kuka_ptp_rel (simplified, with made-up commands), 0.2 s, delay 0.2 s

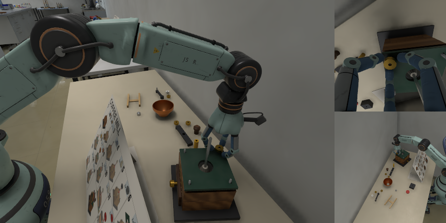R joints 16 43 54 3 73 130, 603 -173 903, 0 0 -100, -84 -54 0, 31, tips 0 -23 146, 20 12 146, -21 10 146. Torso joints 186. Base. Camera 316 -457 1303, 30 76 -57, 93 -37 -1

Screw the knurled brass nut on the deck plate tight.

PTP_REL {A1 0.07, A2 -0.16, A3 0.32, A4 -0.02, A5 -0.19, A6 -24.04}
GRIP(32.0)
